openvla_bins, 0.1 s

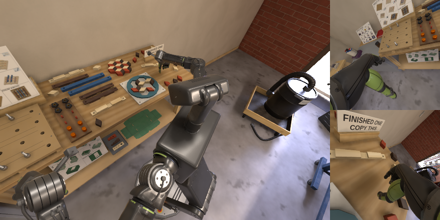R -28 -350 1310, -13 60 79, 46 -67 59, 29, tips 15 16 124, 15 77 125, 6 44 74, -10 40 66, -21 39 59. L -392 256 505, -14 60 78, 95 30 -6, 96, tips 15 12 123, 21 -106 124, 4 -106 125, -13 -107 122, -28 -104 102. Base. Camera 889, 14 -60 -79

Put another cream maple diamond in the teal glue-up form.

143 120 136 129 125 124 79 128 128 128 128 128 128 128 128 128 128 128 128 128 128 128 128 128 128 128 128 128 255 128 128 128 128 128 128 128 128 128 128 128 128 128 128 128 128 128 128
